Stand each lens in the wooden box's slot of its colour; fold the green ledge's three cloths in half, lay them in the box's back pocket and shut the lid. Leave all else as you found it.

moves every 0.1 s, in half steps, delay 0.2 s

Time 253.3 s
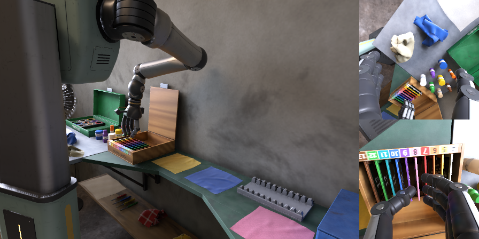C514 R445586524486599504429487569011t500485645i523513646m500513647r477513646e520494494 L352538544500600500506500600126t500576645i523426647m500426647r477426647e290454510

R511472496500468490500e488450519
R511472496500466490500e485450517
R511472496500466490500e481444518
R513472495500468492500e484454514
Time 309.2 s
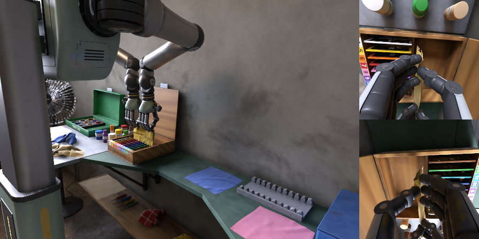C514 R469580525505600506432508428000t500493643i523509645m500510646r477506645e513476477 L447581546505600506569492572000t500507643i523495645m500490647r477497645e385469565

hold
hold
L501498496
R501498496 L503498495
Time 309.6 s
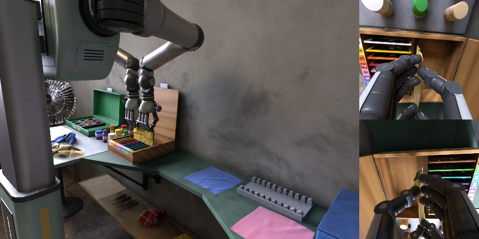C514 R469580525505600506432508428000t500493643i523509645m500510646r477506645e513476477 L447581547505600506569492572000t500507643i523495645m500490647r477497645e385469565

hold
hold
R502498498
hold
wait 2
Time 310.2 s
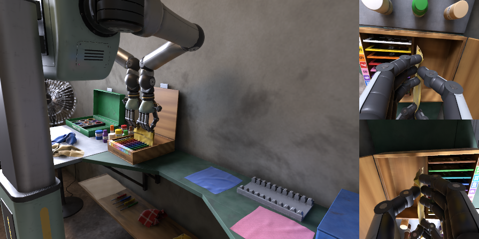C514 R469580525505600506432508428000t500493643i523509645m500510646r477506645e514476477 L447581546505600506569492572000t500507643i523495645m500490647r477497645e386469564

hold
R501500496 L499500496
R501504496 L499504496
R499510496 L500508498
R500512498 L500512498
R500516498 L499516496
R499518496 L501518496
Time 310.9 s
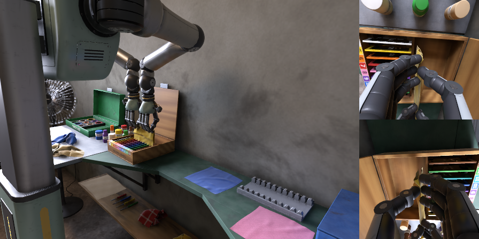C514 R470582525505600506432508428000t500493643i523509645m500510646r477506645e513477477 L447582546505600506569492572000t500507643i523495645m500490647r477497645e386470564

R499518496 L502518498
R500518498 L500516498
R502518500 L502516498
R504516501 L504516501502500498500
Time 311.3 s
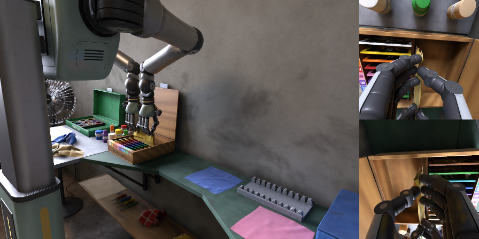C514 R469586525505600506431508428000t500493643i523509645m500510646r477506645e513480477 L447586546505600506569492572000t500507643i523495645m500490647r477497645e387472564

R507512503502500498500 L507514505503500497500
R509510506503500497500 L510510508503500497500
R512510510503500497500 L512508508503500497500
R514510507503500497500 L512508508503500497500
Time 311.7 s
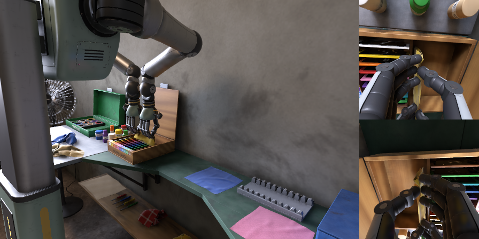C514 R470589526506600506432509428000t500493643i523509645m500510646r477506645e512482477 L448590547506600507569491572000t500507643i523495645m500490647r477497645e387475564

R510510508505500497500 L510510508503500495500
R510510508 L510512508503500495500
R509512506503500497500 L510512508503500497500
R509512506503500495500 L509512506503500497500
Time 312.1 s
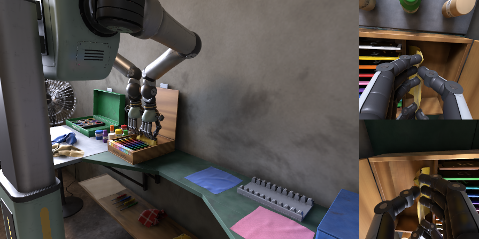C514 R473592529508599509432512428000t500493643i523509645m500510646r477506645e511483477 L450592550509599509569488571000t500507643i523495645m500490647r477497645e388477564

R509512506503500495500 L509512506503500497500
R508512507503500497500 L509512506503500497500
R509512506503500497500 L509510506503500497500
R511512506503500497500 L509510506503500497500
